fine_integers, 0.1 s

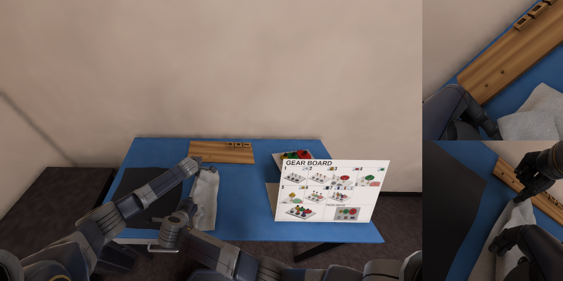R 373 115 876, 2 0 -100, 98 -19 2, 71, tips 15 5 124, 24 89 125, 6 93 125, -10 40 66, -22 39 59. L 589 71 889, 2 0 -100, -100 9 -2, 0, tips 14 -29 124, 18 -42 122, 6 -45 63, -10 -43 56, -22 -42 51. Base. Head 0 46. Camera 114 1 1617, 70 0 -72, 0 -100 0
37322,11486,87611,24091,19977,216,7131,1524,469,12420,2372,8948,12511,635,9252,12508,-1026,4033,6575,-2156,3927,5950,58931,7050,88928,-21054,23064,-253,0,1442,-2881,12350,1834,-4208,12246,628,-4482,6282,-971,-4325,5569,-2181,-4187,5076,0,0,0,22,7993

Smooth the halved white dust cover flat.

37818,11548,87153,24091,19975,225,7244,1523,314,12439,2372,9048,12511,636,9082,12508,-927,4033,6625,-2075,3926,5979,58933,7048,88930,-21053,23066,-255,19,1666,-4691,11840,2091,-2755,11500,629,-4484,6272,-981,-4349,5552,-2115,-4099,5152,0,0,2,27,7991
